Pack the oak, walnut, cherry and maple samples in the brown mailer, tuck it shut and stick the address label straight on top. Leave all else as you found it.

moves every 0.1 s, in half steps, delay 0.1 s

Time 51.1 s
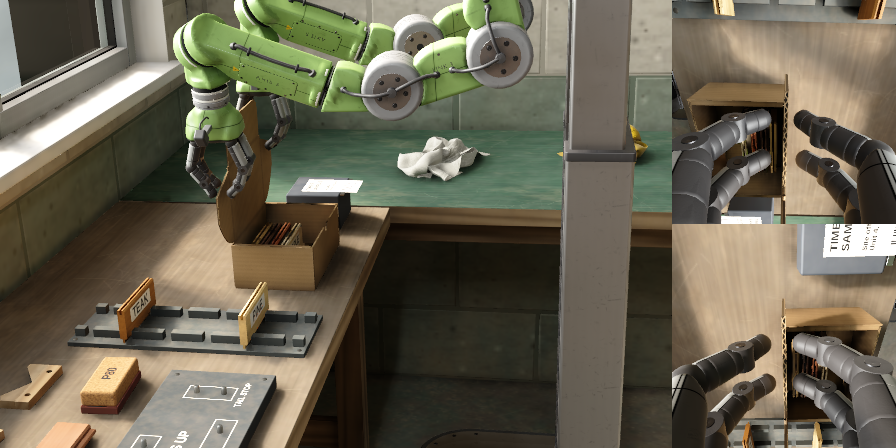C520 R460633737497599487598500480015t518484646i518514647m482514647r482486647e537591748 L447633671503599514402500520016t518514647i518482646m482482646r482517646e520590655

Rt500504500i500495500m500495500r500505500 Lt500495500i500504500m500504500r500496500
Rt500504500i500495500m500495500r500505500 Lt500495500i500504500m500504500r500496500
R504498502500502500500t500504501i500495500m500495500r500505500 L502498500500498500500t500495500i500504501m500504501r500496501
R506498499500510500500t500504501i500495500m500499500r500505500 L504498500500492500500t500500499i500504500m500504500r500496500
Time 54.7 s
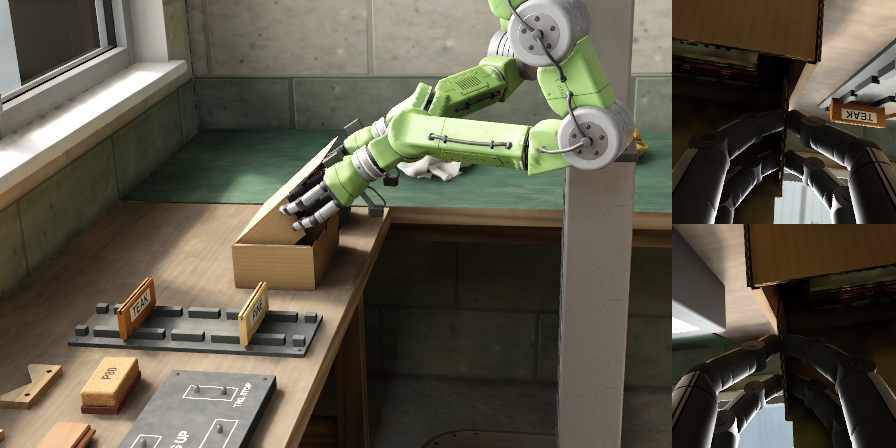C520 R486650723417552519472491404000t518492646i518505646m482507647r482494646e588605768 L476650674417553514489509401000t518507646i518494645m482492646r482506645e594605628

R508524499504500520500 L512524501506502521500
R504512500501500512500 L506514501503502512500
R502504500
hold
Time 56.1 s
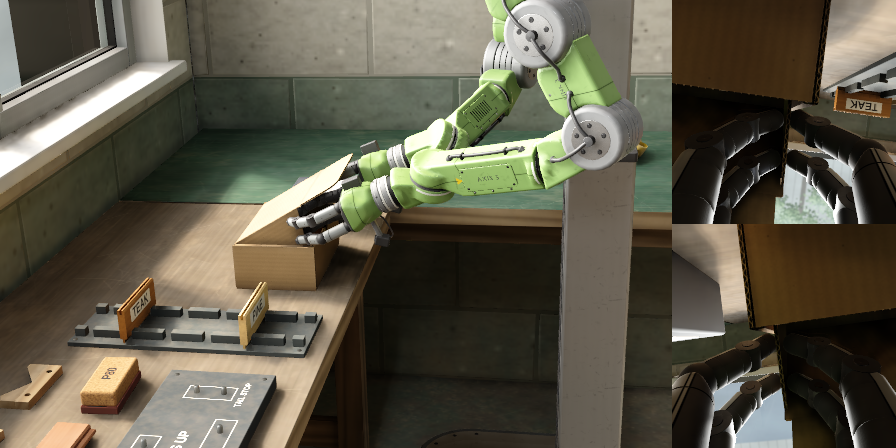C520 R488655723410538521474490404005t518487647i518508646m482511647r482490647e586608770 L478654674409538517486511402005t518512647i518491646m482489646r482510646e594604622

Ri500511500m500510500r500490500 Lt500522498i500482500m500483500r500518500
Rt500497500r500495500 Lt500511500i500487500
Rt500503500i500503500m500502500 Lt500502500m500493500
Lt500497501
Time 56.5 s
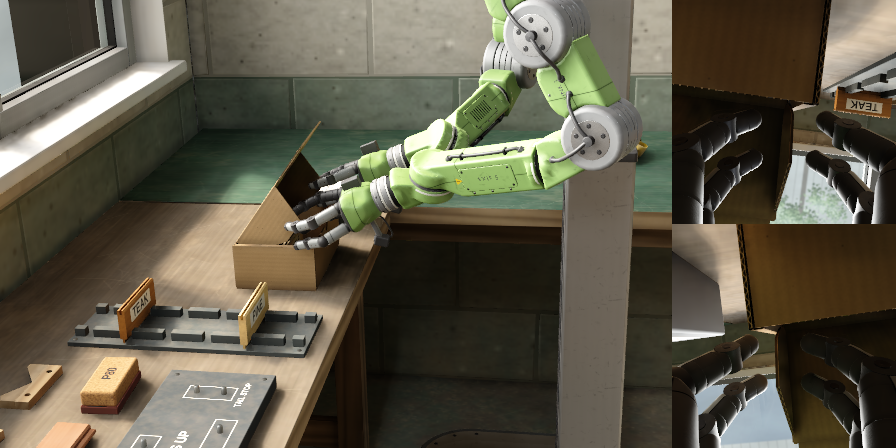C520 R488655722410538520474490404032t518473646i518521646m482522647r482478647e586608770 L478654674409538517486511402045t518534646i518473646m482473646r482528646e594604622

hold
hold
R506494499502498496500 L508496499496502498500
R516488500505496487500 L520490496490506497500
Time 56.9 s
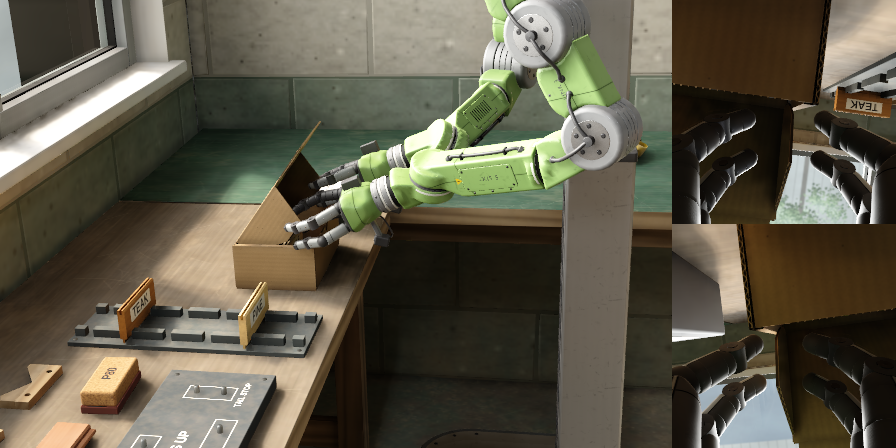C520 R488655722410538520474490404030t518477646i518523646m482523647r482477646e586608770 L478654674409538517486511402045t518531647i518470646m482470646r482531646e594604622

R530478499508492479500 L535482492483508494500
R540472498509488471500e511484529 L545474491477512492500
R537472508515484466500e523490526 L546468495471516493500
R525476524518482464500e536492514 L537462504465520496500e453474419
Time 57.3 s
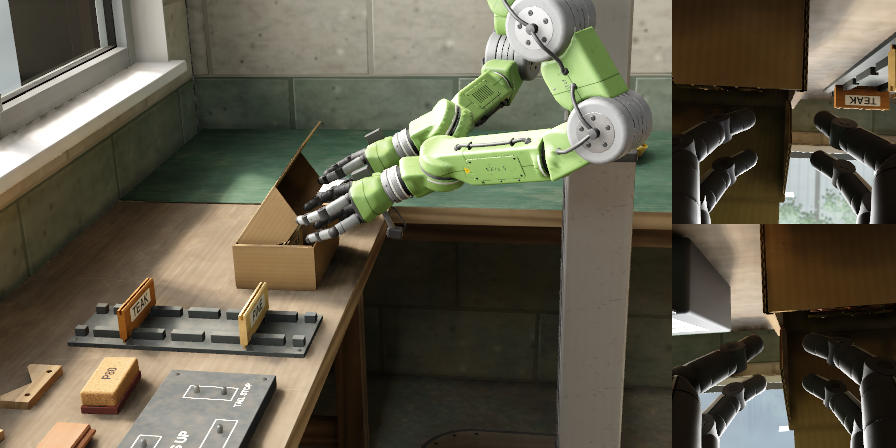C520 R494651722415550517479498402030t518477646i518523646m482523647r482477646e588605775 L485651673412544518480500402045t518531647i518470646m482470646r482531646e595598614

R510480541522476461500e554496494 L527456511460522498500e432486425
R500482554524470459500e563504471 L522454516454526499500e423496440
R492484559526466461500e554510442 L516450522452528499500
R488488558526464461500e528518423 L515448527452528499500
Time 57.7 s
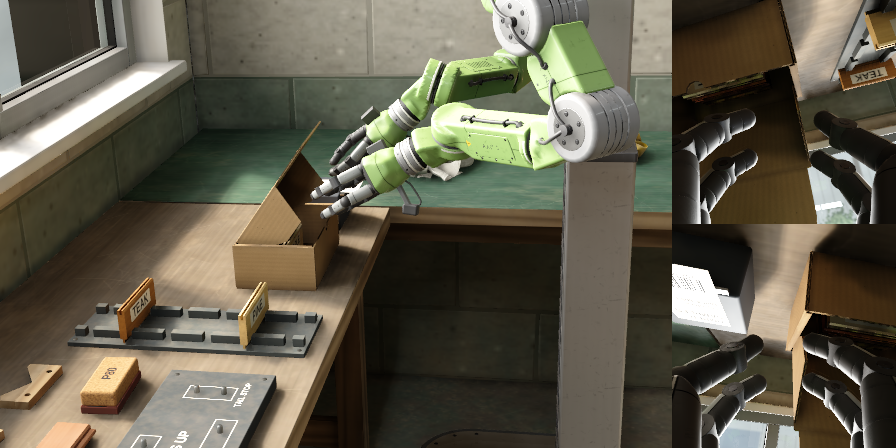C520 R498647730429570513499517401030t518477646i518523646m482523647r482477646e599604774 L492642675416551519463472411045t518531647i518470646m482470646r482531646e583594598

R471494545522460461500e484526411 L512442533453530497500
R451504533518456464500 L505440544453532495500e465530534
R438510525515454466500 L497438551455532495500
R432512521513452466500 L496436555455532495500
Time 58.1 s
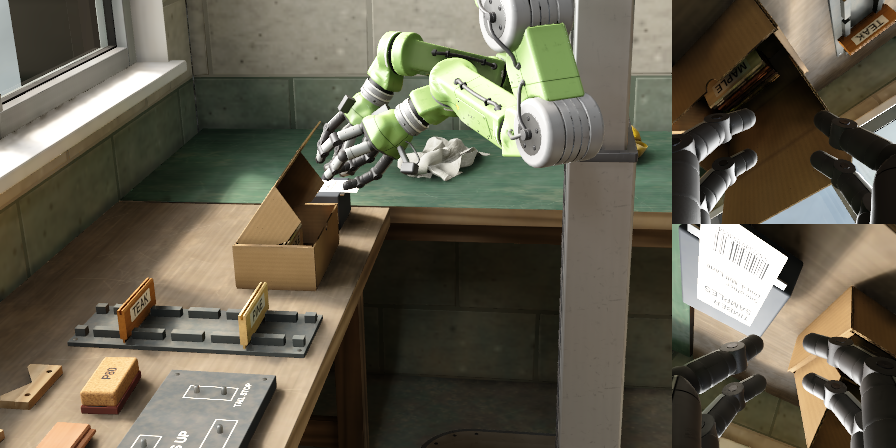C520 R494646739446584508529528408030t518477646i518523646m482523647r482477646e597609756 L495632680421558518447449433045t518531647i518470646m482470646r482531646e571596599

R430510520511452467500 L494436557455534495500
R430512520511452467500 L492444559455536493500
R421516514507450469500 L486458558457536495500
R409522510501450474500 L480472556461536496500
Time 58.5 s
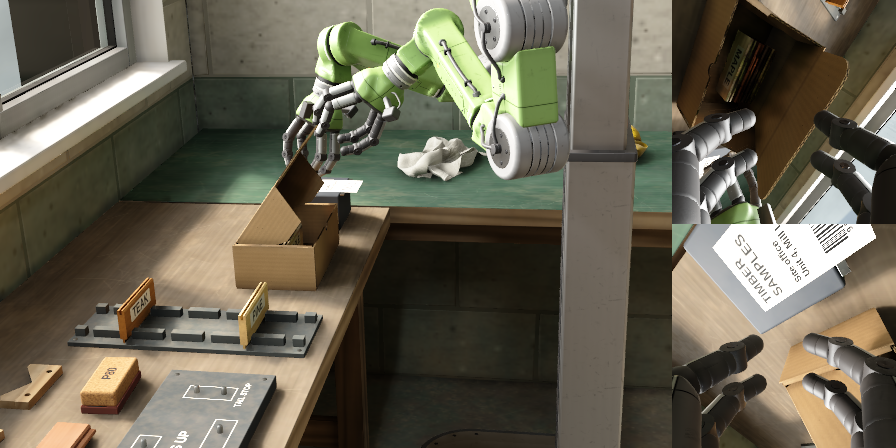C520 R478649744470595500569522431030t518477646i518523646m482523647r482477646e570611749 L494617694429568516430434472045t518531647i518470646m482470646r482531646e564605618

R400528507496452480500 L479482548467532495500
R398532503492454485500 L482488540474526497500
R407534494491460489500 L487492530482520498500
R422536484489468493500 L494494519488514499500
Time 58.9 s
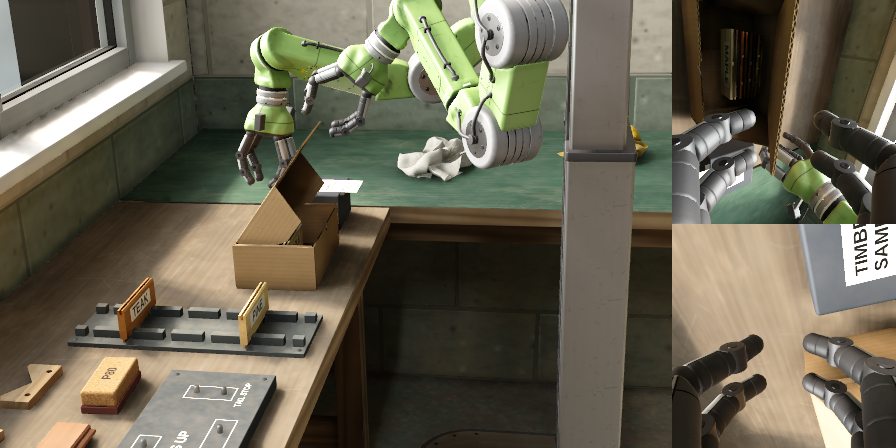C520 R457655745488599490592507461030t518477646i518523646m482523647r482477646e540606750 L490613704434574513426433506045t518531647i518470646m482470646r482531646e559606636

R442544466490478497500 L499496510494508501500
R462554444490486499500
R478560428490494503500
R490560423490498505500 L504498498500500500500
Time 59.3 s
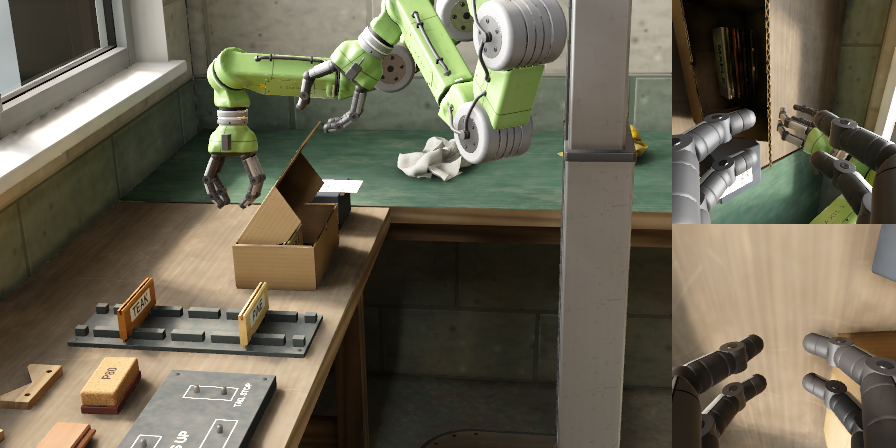C520 R443665738497598480598499479030t518477646i518523646m482523647r482477646e522600750 L488612707436575513426434515045t518531647i518470646m482470646r482531646e557605639

R503546435
R513526452496502502500
R515514472
hold
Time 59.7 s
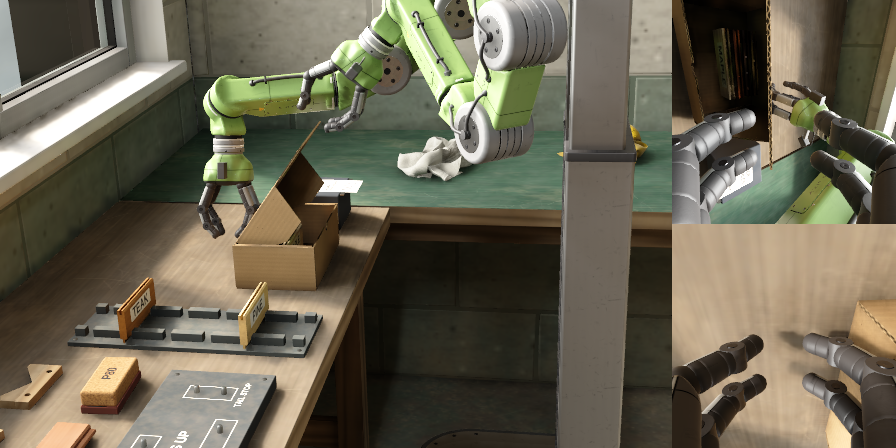C520 R442674724496597475598500481030t518477646i518523646m482523647r482477646e521601745 L489612707436575513426434515045t518531647i518470646m482470646r482531646e557605639

R504500498
hold
L502500500t500498500i500501500m500501500r500499500
L504510502500500502500t500495500i500504500m500505500r500496500
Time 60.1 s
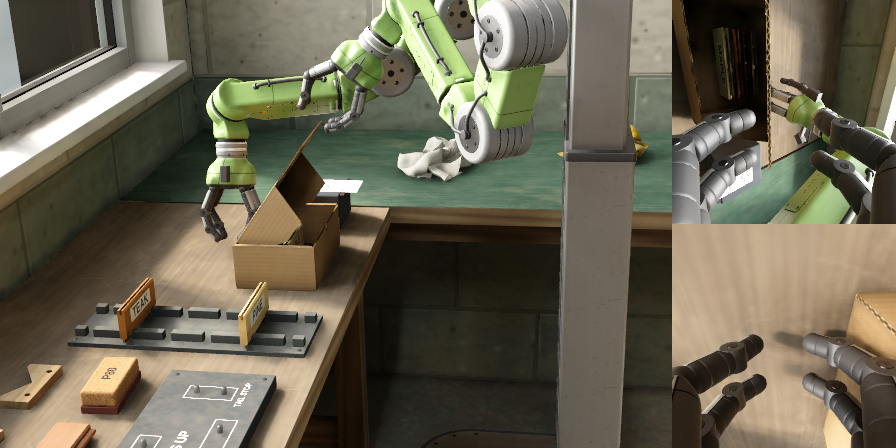C520 R443675723495597475598500480030t518477646i518523646m482523647r482477646e522602745 L489612707436575513426434515045t518530647i518470646m482470646r482531646e557605639

L504522504501498506500t500495500
Ri500501501 L500530504503498508500t500495500i500504500m500504500r500496500
L492534503503498506500t500495500i500504500m500504500r500496500
L488530503t500495500i500504500m500504500r500496500
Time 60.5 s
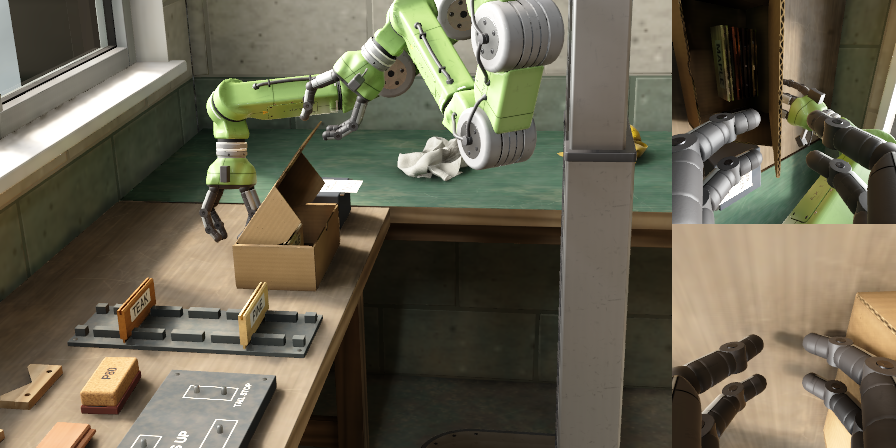C520 R443675723495597475598500480030t518477646i518523647m482523647r482477646e522602745 L488617708433573513429431514034t518524647i518474646m482475646r482527646e558607637

L486524503500500502500t500495500i500504500m500504500r500496500
L492514503t500495500i500504500m500504500r500496500
Lt500495500i500504500m500504500r500496500
Ri500499499 Lt500495500i500504500m500504500r500496500
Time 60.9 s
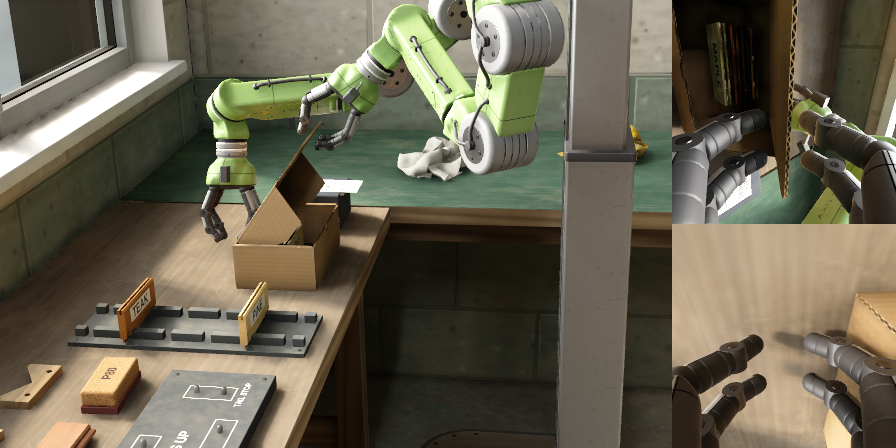C520 R443675723495597475598500480031t518477646i518524647m482523647r482477646e522602745 L486622708432572513429431513023t518518647i518479646m482479646r482522646e559609637

L502498500t500495500i500504500m500504500r500496500
Lt500495500i500504500m500504500r500496500
Lt500495500i500504500m500504500r500496500
Lt500495500i500504500m500504500r500496500
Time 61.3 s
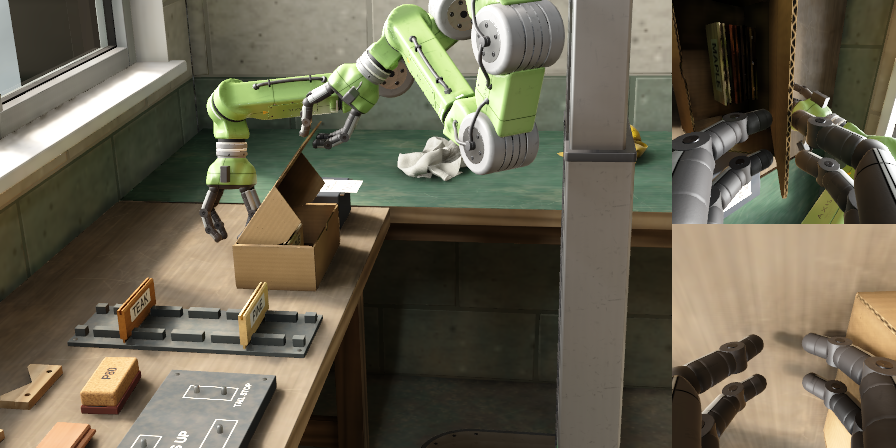C520 R443675723495597475598500480029t518477646i518522646m482523647r482477646e522602745 L486622708432572513429430513012t518511647i518483646m482484646r482517646e559609637

Ri500501500 Lt500495500i500504500m500504500r500496500
L504502500501500506500t500497500i500504500m500504500r500496500
L508506499501500514500t500501499i500504500m500504500r500496500
L514510499505500524500t500502499i500504500m500504500r500496500
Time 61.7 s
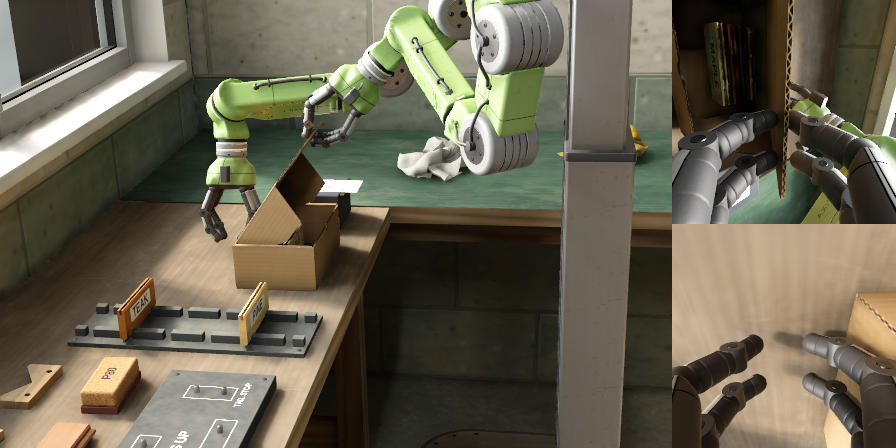C520 R443675723495597475598500480030t518477646i518523646m482523647r482477646e522602745 L486622708430570514432428513003t518507647i518488646m482489646r482513646e559609636

L516512496507500531500t500501500i500504500m500504500r500496500
L518514496508500539500t500500501i500504500m500505500r500496500
L520518496507500544500i500504500m500505500r500499500
L520522498509500545500t500497499i500501500m500502499r500498499
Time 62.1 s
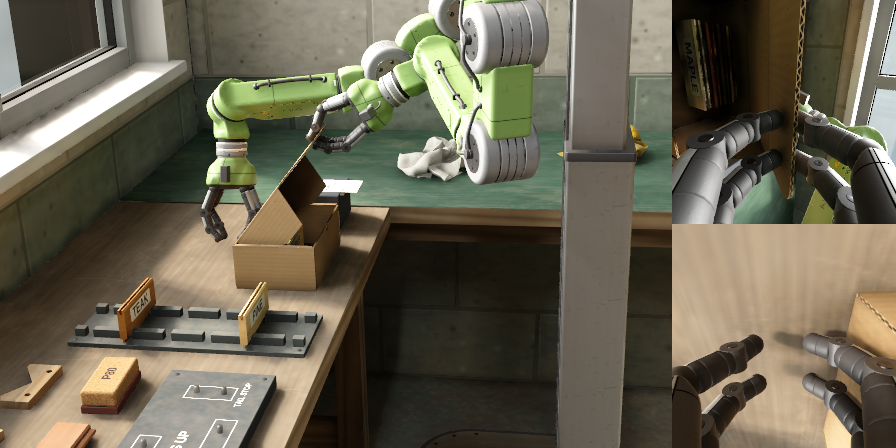C520 R443675723495597475598500480030t518477646i518523646m482523647r482477646e522602745 L488624707415549516451413509002t518510648i518492646m482492647r482510647e558609625

L520526498509500545500t500490495i500509495m500510494r500488494
L520530498509500543500t500484492i500518490m500518490r500478489
L518536498508500541500t500481490i500522487m500523487r500475486
L514540499508500541500t500482491i500521489m500522488r500476487
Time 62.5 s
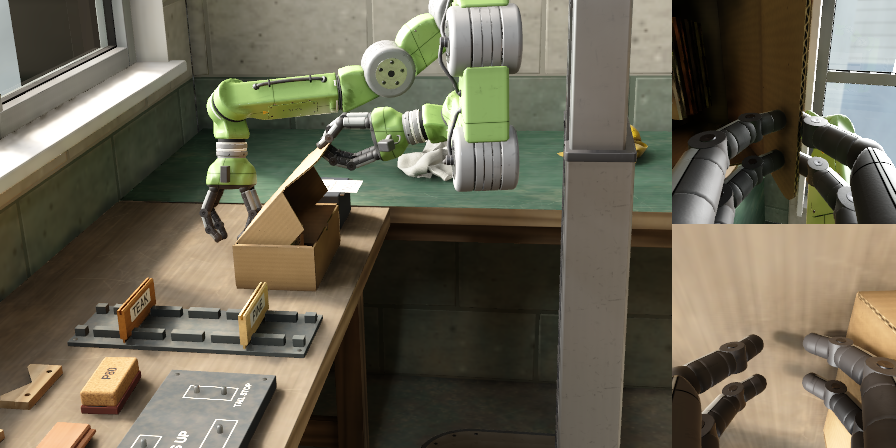C520 R443675723495597475598500480030t518477646i518523646m482523647r482477646e522602745 L492629707403518519482402503000t518509647i518494645m482494646r482509646e551610619

L508544499506500540500i500520489
L498546500505500530500m500521489
L490546503504500522500i500519490
Ri500503501 L484540504501498514500
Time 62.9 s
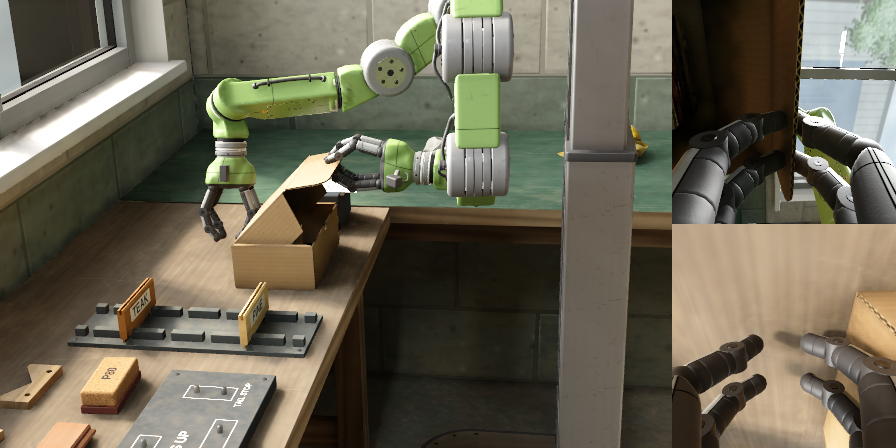C520 R443675723495597475598500480028t518477646i518521646m482521646r482477646e522602745 L494637707402492520508400498000t518508646i518495645m482495645r482508645e548614622

Ri500504501m500503500 L482532504501498506500
L480530504500500502500t500484492i500521488m500522487r500478489
Rm500503500 L474530505500500502500
Ri500503500 L472530505t500485493i500523487m500524486r500479490
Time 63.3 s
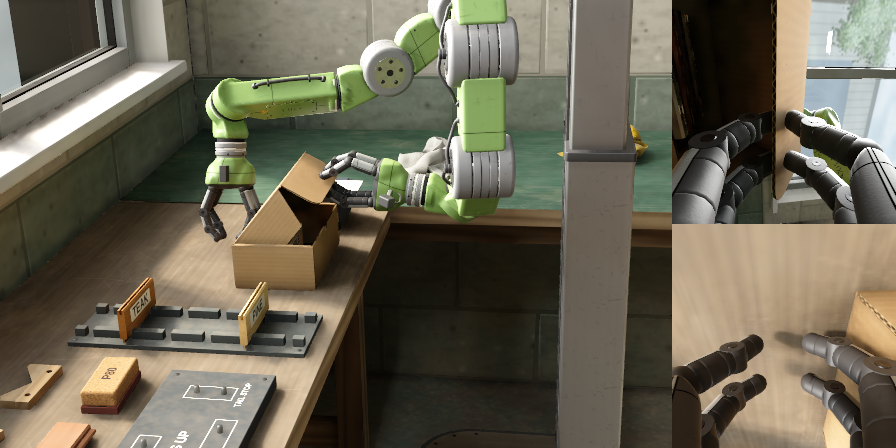C520 R443675723495597475598500480029t518477646i518522647m482522646r482477646e522602745 L490643707403485520514401497000t518506645i518493646m482493647r482507645e551616627

Rm500504500 L472528505
Rm500504501 L480520502t500488494i500525485r500479490
L488512499
Ri500504500 Lt500486493r500478490
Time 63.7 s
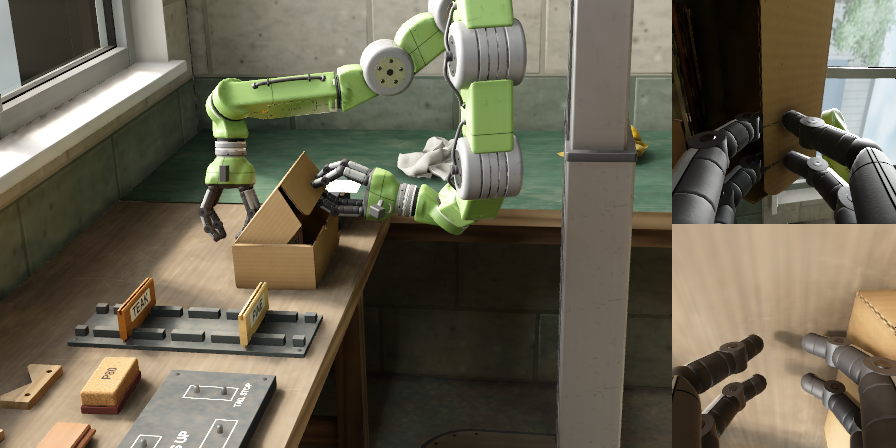C520 R443675723495597475598500480029t518477646i518522647m482522647r482477646e521602745 L487647708404483520517402496000t518506645i518490648m482490649r482508644e553617631

Rm500504500
Ri500505500m500504500 L492510499t500488494i500523487m500524486r500481492
Lt500495498i500510495m500511495r500492497
Lt500501500i500499500m500499500r500500501
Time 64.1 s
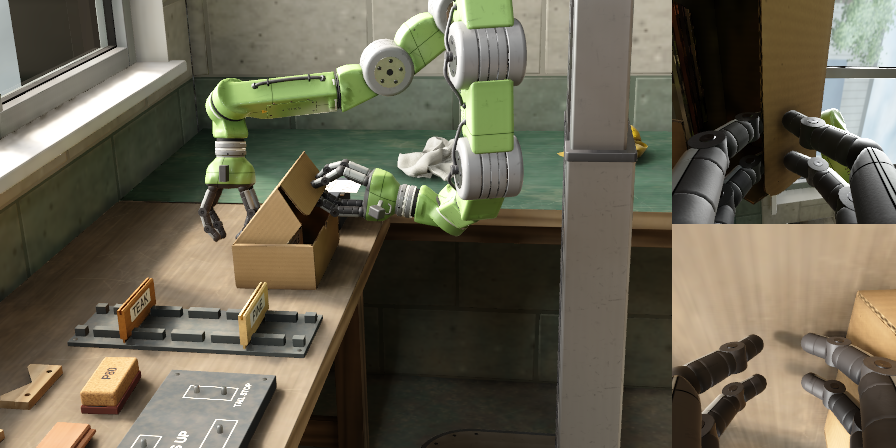C520 R443675723495597475598500480029t518477646i518522646m482522647r482477646e521602745 L487647708404482520517402496000t518506645i518490648m482490649r482508644e553618631

Lt500501500i500499500r500501500
Ri500505500m500504500 Lt500502501i500499500m500499500r500501501
Lt500501500i500499499m500499499r500501500
Lt500503500i500497499m500497499r500503501
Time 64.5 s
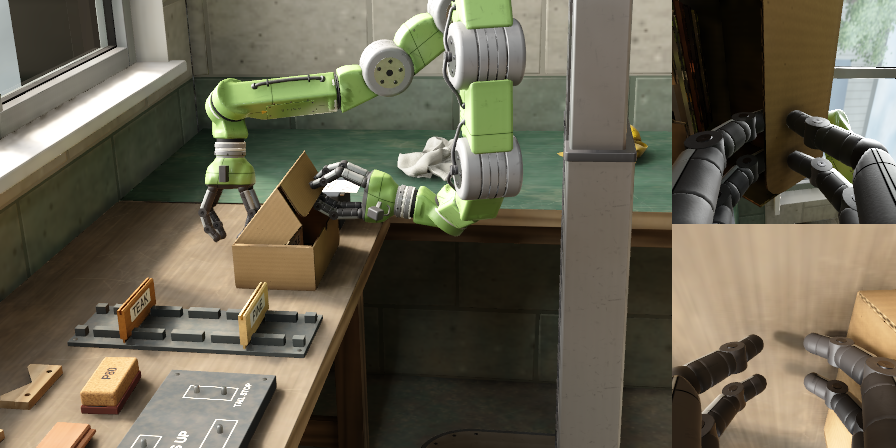C520 R443675723495597475598500480031t518477646i518524646m482525647r482477646e522602745 L486648708403484520515401497007t518509645i518487649m482487649r482511644e553618631

Ri500503501 Lt500511500i500489497m500489497r500512501
Rm500501500 Lt500520500i500484497m500484497r500521501
Lt500526500i500483499m500483499r500527501
Rm500500501 Lt500522499r500525500
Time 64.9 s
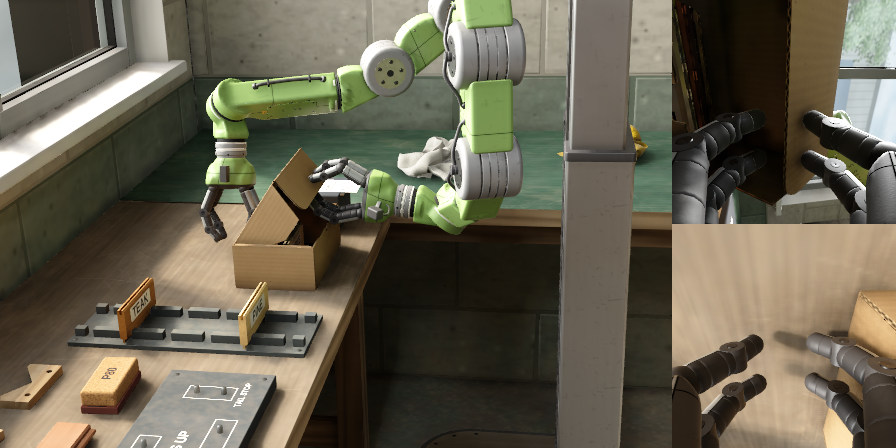C520 R443675723495597475598500480033t518477646i518526647m482525647r482477646e522602745 L486648708403485520514401497034t518526646i518477646m482476646r482527646e553617630

Ri500499500m500499500 Lt500514499i500490501m500490500r500518499
Lt500509499i500497500m500497500r500509499
L512500495t500490501i500510498m500510498r500486500
Ri500499499 L529494493500498498500t500479499i500520494m500520494r500471497
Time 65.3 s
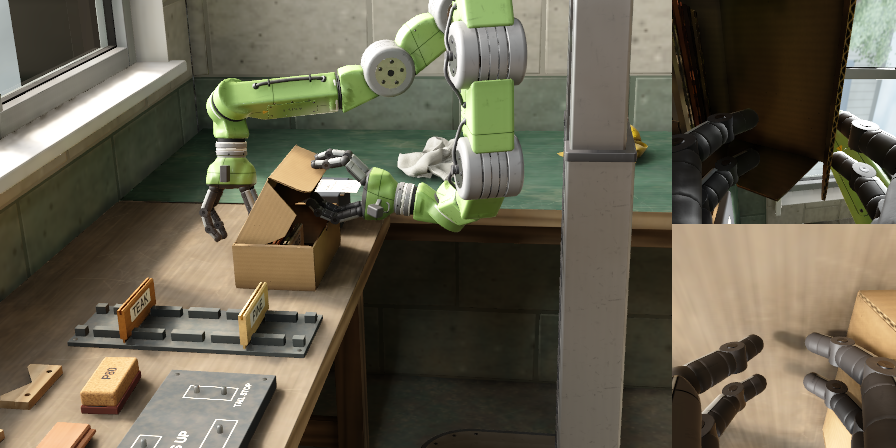C520 R443675723495597475598500480032t518477646i518525647m482524647r482477646e522602745 L486647708403486520514401497059t519547645i518472646m482472646r482548645e554617630

L537480492499498494500t500475498i500525492m500525492r500466495
L537472492499498488500t500486498i500515495m500515495r500479496
Rm500499500 L533464492495500476500t500502502i500483505m500483505r500505503
L527458493492500465500t500511503i500473507m500473507r500517505
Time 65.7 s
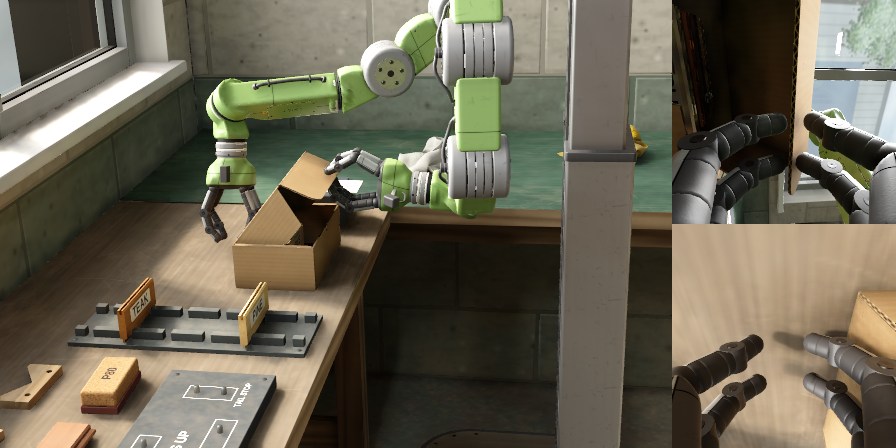C520 R443675723495597475598500480031t518477646i518523646m482524647r482477646e522602745 L493643707402494519506400498012t518522644i518494640m482494640r482517642e549616626

L523452493491498457500
L522446496491498451500r500507500
L514444499490500447500t500501500
Ri500500501 L502444502488500445500
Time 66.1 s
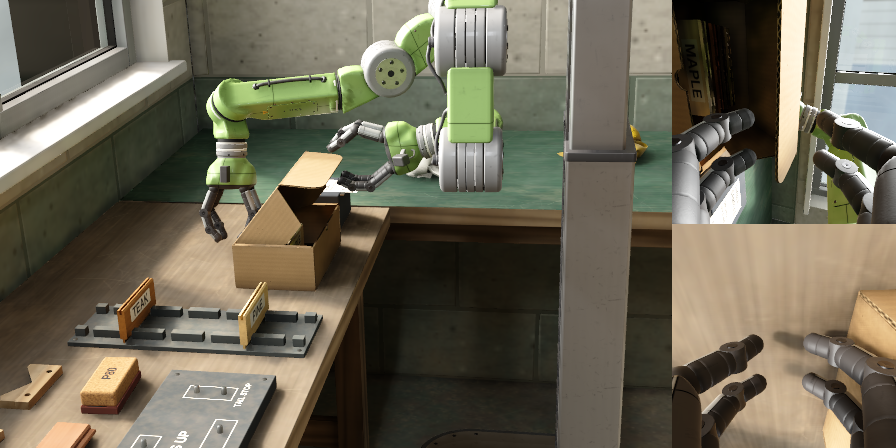C520 R443675723495597475598500480031t518477646i518523646m482523647r482477646e522602745 L498634705406529518471404505048t518533647i518468647m482468647r482533647e546610619

L490446503488500445500
Ri500499500 L482448504490500447500
L475458507491500451500
L465470510491500457500r500499500
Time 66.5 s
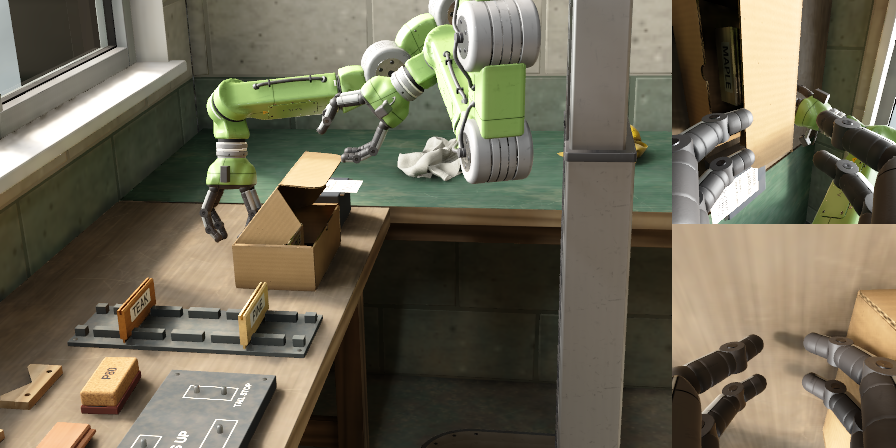C520 R443675723495597475598500480030t518477646i518523647m482523647r482477646e522602745 L496624705426565515436424512049t518533646i518468647m482468647r482533646e555608623

L455486511492500467500
L447500512493500475500
L455506509496500480500
L466504506497500486500
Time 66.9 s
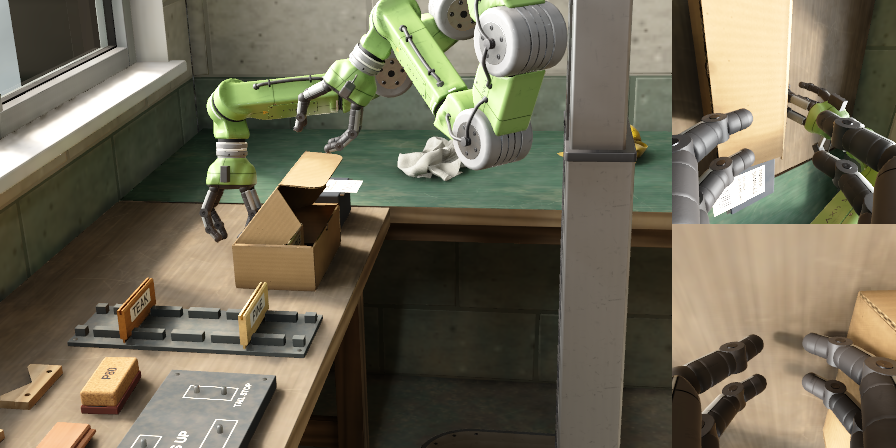C520 R443675723495597475598500480030t518477646i518523647m482523647r482477646e522602745 L486622708444582511419443515049t518533646i518468647m482468647r482533646e557608642

L482502504
L496500500500500498500
hold
hold
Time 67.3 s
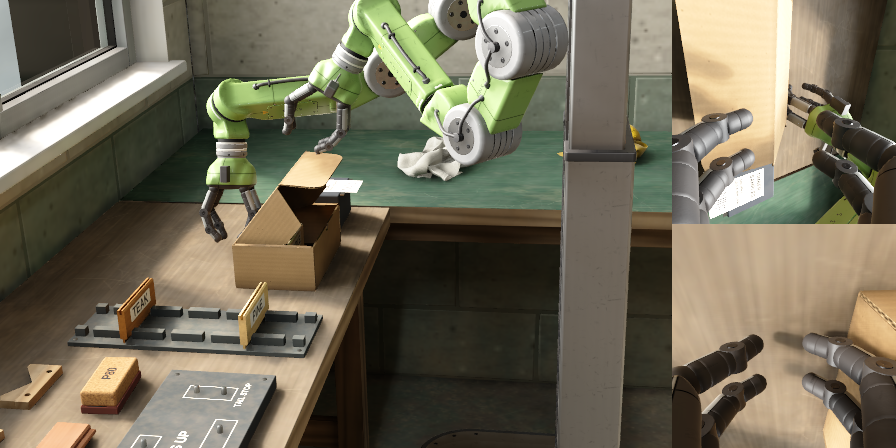C520 R443675723495597475598500480030t518477646i518523647m482523647r482477646e522602745 L482623708448585510416447516049t518533646i518468647m482468647r482533646e554608648

L508514499500502498500
L510530501499502494500
L510540499497500492500
L508542499497500490500
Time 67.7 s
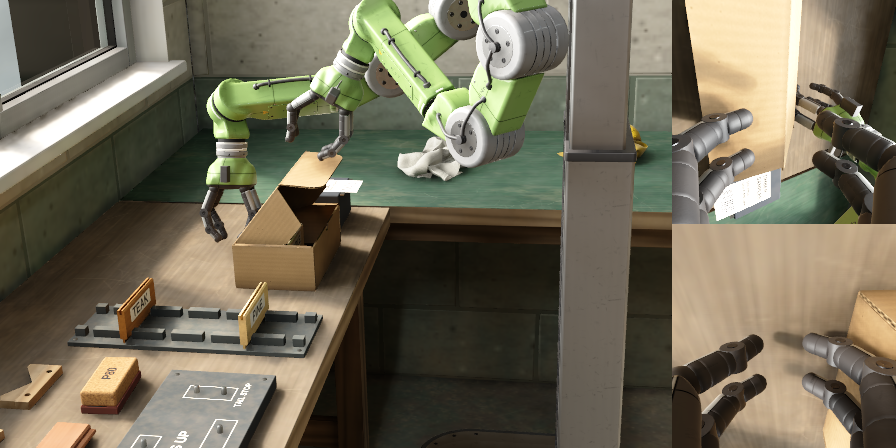C520 R443675723495597475598500480030t518477646i518523647m482523647r482477646e522602745 L484627708451587510415450517049t518533646i518468647m482468647r482533646e555609647

L500542500499500488500
L494544503499500488500
L490542503497500488500m500499500
L488542503497500488500
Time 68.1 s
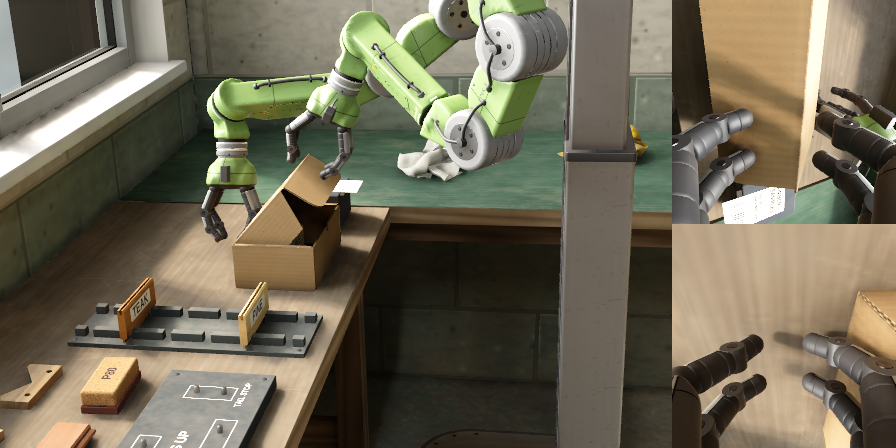C520 R443675723495597475598500480030t518477646i518523647m482523647r482477646e522602745 L483637708459591508411458518049t518533646i518468647m482468647r482533646e555610648

L488540503499500490500
L490538501499500494500
L494536501500500502500
L500532500501500508500
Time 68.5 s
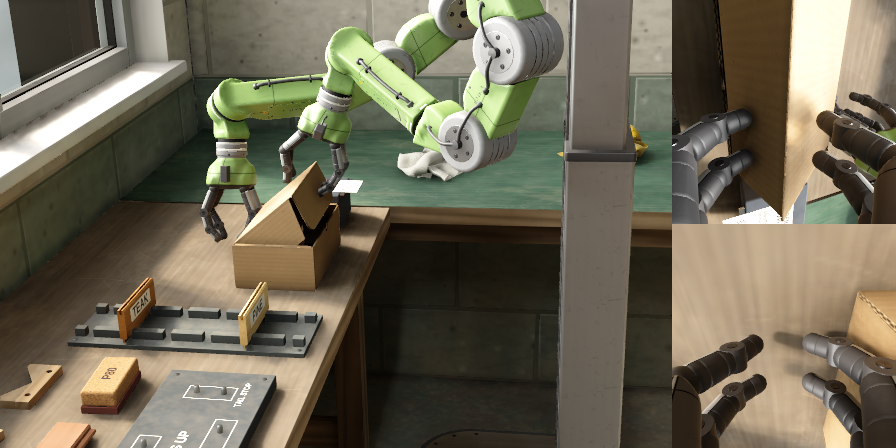C520 R443675723495597475598500480030t518477646i518523647m482523647r482477646e522602745 L481645709465593507408464518050t518533646i518467647m482466646r482533646e553611651

L508530499503500514500
Ri500501500m500501500 L512528497504500516500
L512522499
L510516499500500498500i500502500m500502500
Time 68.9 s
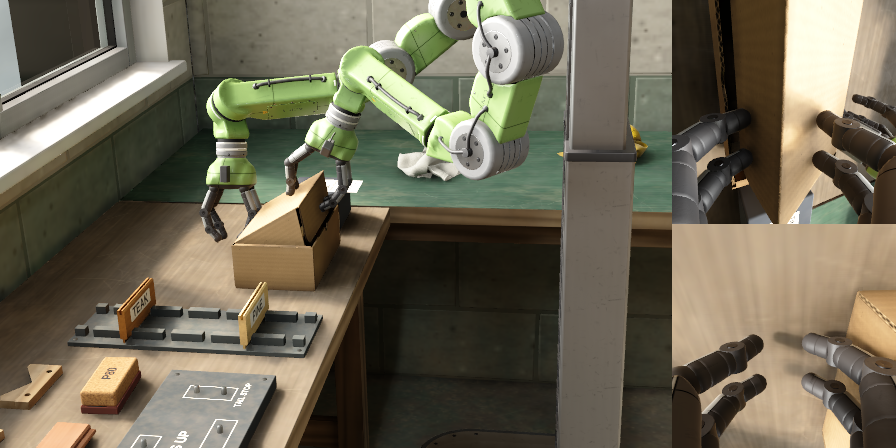C520 R443675723495597475598500480030t518477646i518522646m482522647r482477646e522602745 L483651708458590509412457517050t518533646i518466647m482466646r482533646e556613646

L510512499496500484500
Rm500501500 L508508499495500474500m500503500
L508508499492500467500r500499501
L510512499492500463500
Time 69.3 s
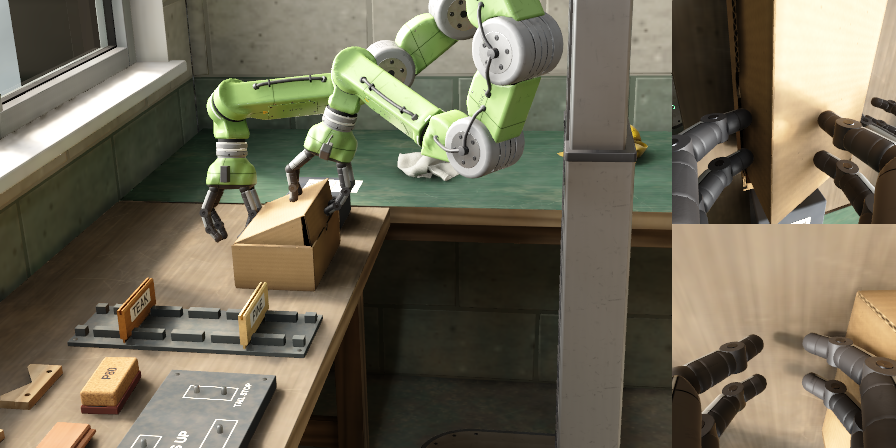C520 R443675723495597475598500480030t518477646i518523647m482523647r482477646e522602745 L484654708469595506407469518050t518534646i518467647m482467647r482534646e555613648

L510516499495500468500i500499500m500501500
L508520499495500476500i500499500m500499500r500498500
L508524499496500484500m500499500r500497500
L508522499497500490500r500496500
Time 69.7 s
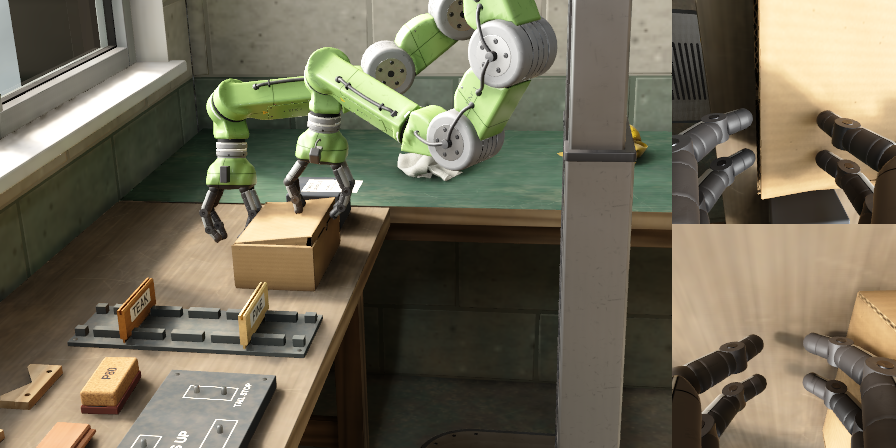C520 R443675723495597475598500480030t518477646i518523647m482523647r482477646e522602745 L486657708490599502402489519050t518533646i518467647m482468647r482535647e549612655

L506514497r500495500
L504506500500500498500r500495499
L502502500r500495499
hold
R502496502 L502498500r500496500
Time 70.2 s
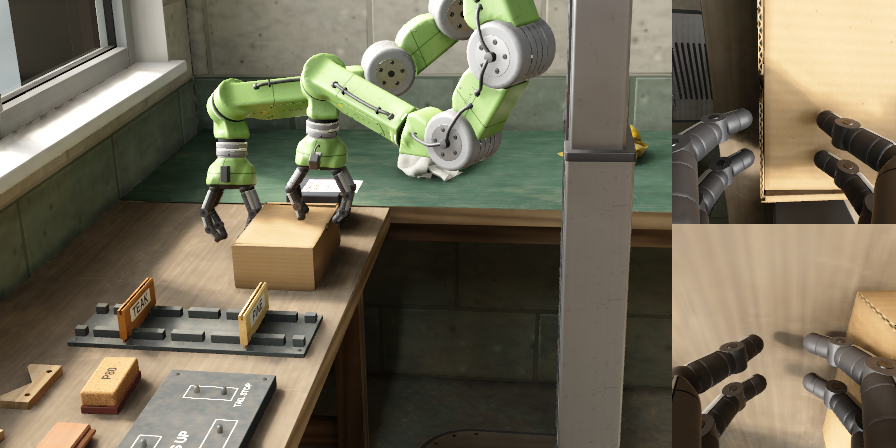C520 R443675723495597475598500480030t518477646i518523647m482523647r482477646e522602745 L487660708493600502402492519050t518533646i518467647m482467647r482534646e548612656

R501478506 L502480500r500496500
R499456510 L502456498
R500432518 L495436492r500501500
R505416526502500502500 L490432481r500503500
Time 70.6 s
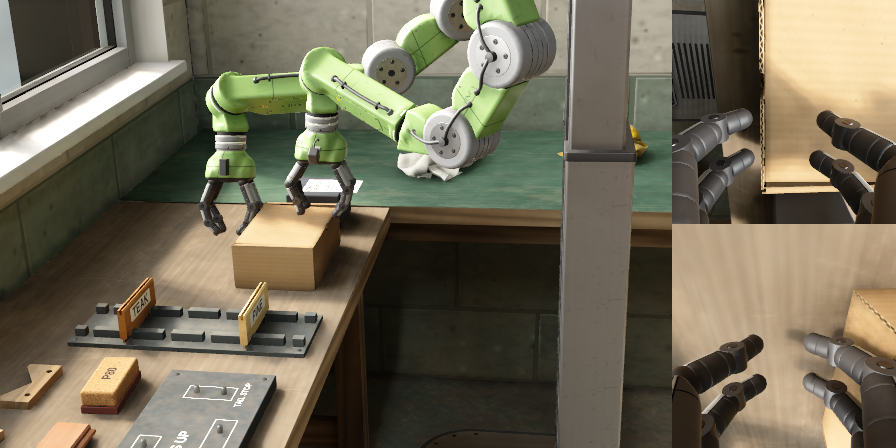C520 R443670724495597475598500480030t518477646i518523647m482523647r482477646e523602745 L487656708493600502402493519050t518533646i518467647m482467647r482530646e547611656

R523418532505500506500 L475448456
R546432535509500509500 L461470434500500502500
R571450539513502513500 L451484419
R587462541518502516500 L446488411
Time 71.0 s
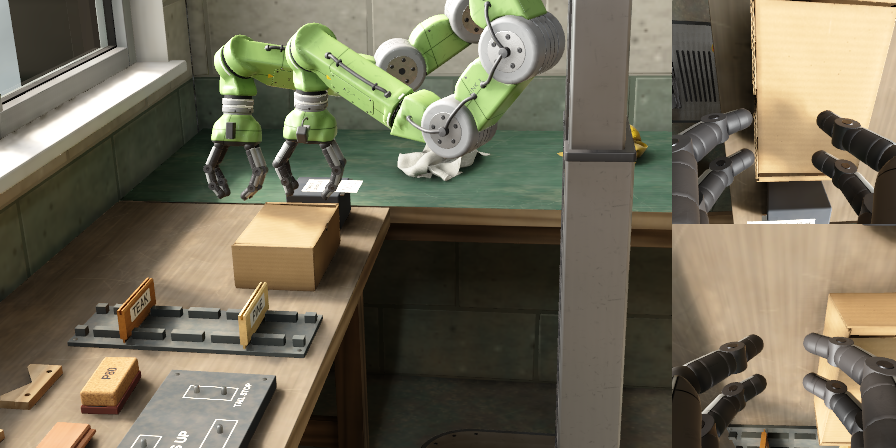C520 R447654731490597478598505480030t518477646i518523647m482523647r482477646e530602747 L481645699493600502402492519050t518533646i518467647m482467647r482532646e546607656

R595466544520502518500 L444490407498500502500
R597468544518502520500 L444492407498500504500
R597476542518502522500 L446492411
R599484540519502524500 L449492419498500504500
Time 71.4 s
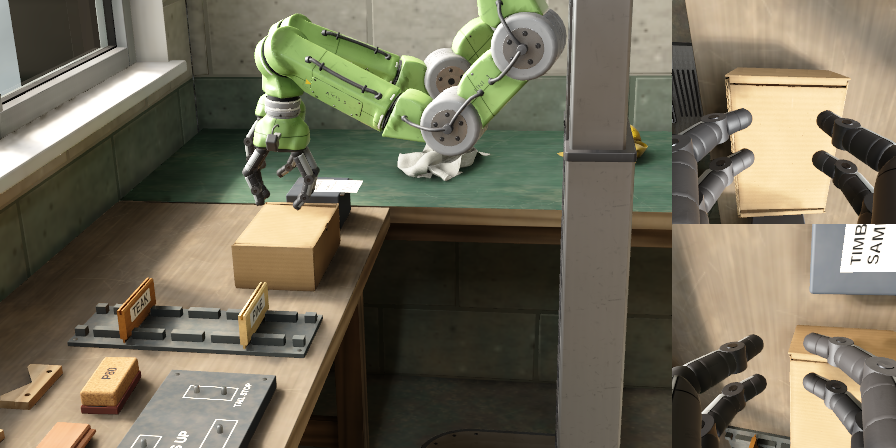C520 R466646740475597492595522480030t518477646i518523647m482523647r482477646e555609748 L469643679492600503402491519050t518533646i518467647m482467647r482532646e544605655

R604494535517502530500 L459494436
R610506529518504538500 L473496457
R611518524517504544500 L488496479
R609524521515504549500
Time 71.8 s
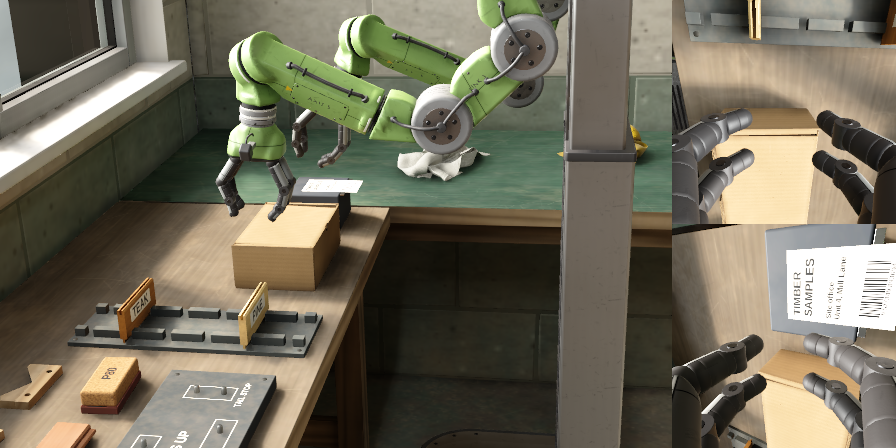C520 R487644748454589504587546482030t518477646i518523647m482523647r482477646e590611750 L460641665490599503402490519050t518533646i518467647m482467647r482532646e539604654

R598524518515502547500 L502498500
R586524515515502543500
R568532511510500533500
R545538507507498525500
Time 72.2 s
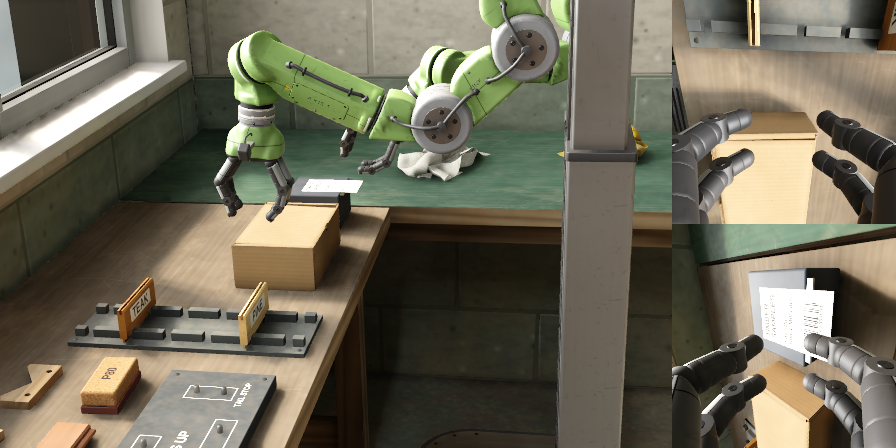C520 R507648753428568515567573486030t518477646i518523647m482523647r482477646e625597765 L460641664490599502402489519050t518533646i518467647m482467647r482532646e538604654

R519550506504498518500
R498556504
R494552503
R494540499
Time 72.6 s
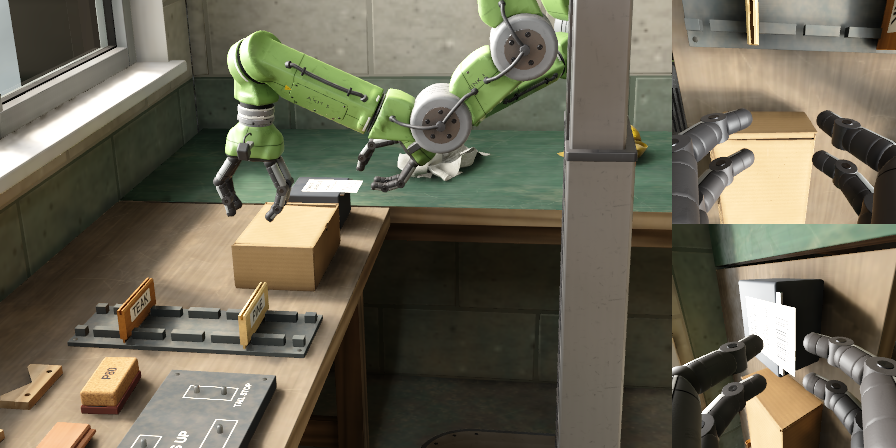C520 R512659754420558516556582489030t518477646i518523647m482523647r482477646e625594779 L460641665490599502402490519050t518533646i518467647m482467647r482532646e538604654

R498522498
hold
R502502500500500500500
hold
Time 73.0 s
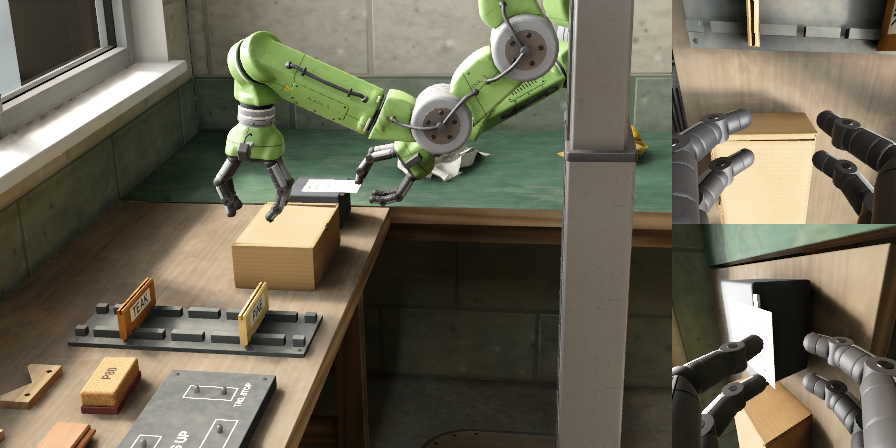C520 R511664754420557516556582489030t518477646i518523647m482523647r482477646e625596775 L460641664490599502402489519050t518533646i518467647m482467647r482532646e538604654

R500500500
R500498500
hold
hold
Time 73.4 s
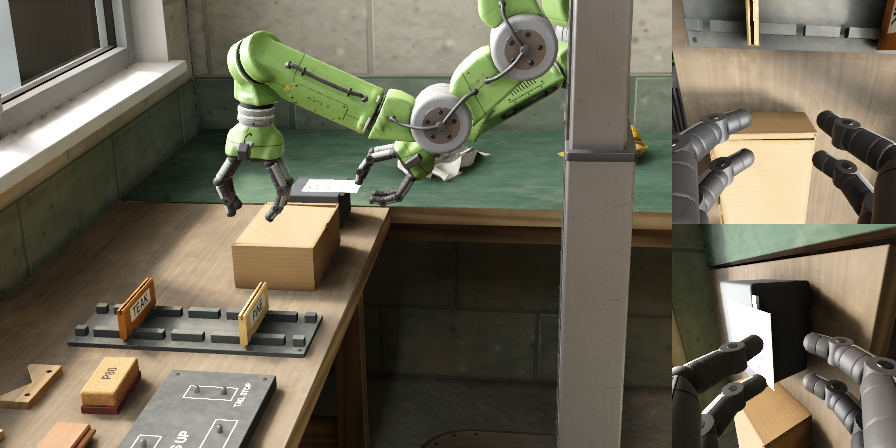C520 R511664754420557516556582489030t518477646i518523647m482523647r482477646e624596775 L460641665490599502402490519050t518533646i518467647m482467647r482532646e538604654

hold
hold
L500500500
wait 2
R488500501t500502500i500497500m500497500r500503500 L500500498
